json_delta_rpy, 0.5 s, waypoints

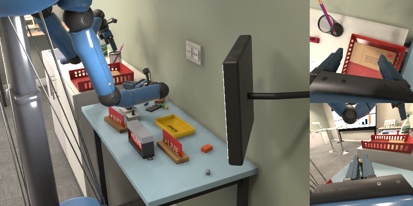R 417 57 162, -32 95 -3, 94 32 8, 13. L 586 509 260, 39 17 -90, -9 -97 -22, 94. Base. Camera -508 -1575 824, 51 77 -38, 82 -57 -5

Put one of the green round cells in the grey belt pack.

{"right": {"position": {"x": -4.0, "y": 2.7, "z": -10.9}, "rotation": {"roll": 0.6, "pitch": 4.5, "yaw": 0.0}, "grip": 0.00}, "left": {"position": {"x": 0.0, "y": 0.1, "z": 0.1}}}
